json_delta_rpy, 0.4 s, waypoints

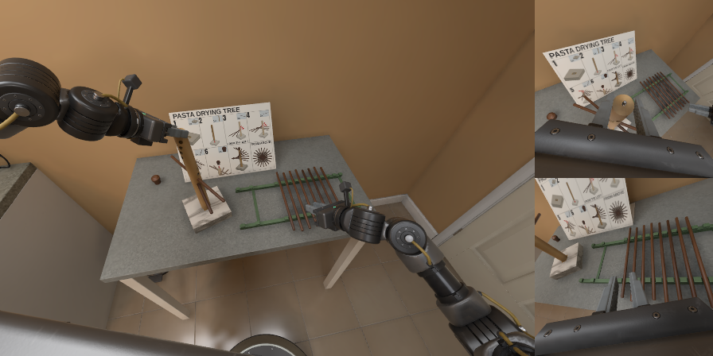R 551 -81 151, 60 53 -60, 55 -82 -16, 21. L 577 318 392, 70 -31 -65, -41 -91 0, 35. Base. Head 8 48. Camera 129 11 745, 66 9 -74, 14 -99 0

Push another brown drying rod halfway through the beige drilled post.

{"right": {"position": {"x": 23.5, "y": -94.7, "z": -37.9}, "rotation": {"roll": -1.1, "pitch": -1.0, "yaw": -9.1}}, "left": {"position": {"x": -0.7, "y": 0.2, "z": 0.8}, "rotation": {"roll": -0.1, "pitch": -0.1, "yaw": 0.0}, "grip": 0.00}, "base": {"forward": -0.2, "left": 0.0, "turn_left": 0.0}}
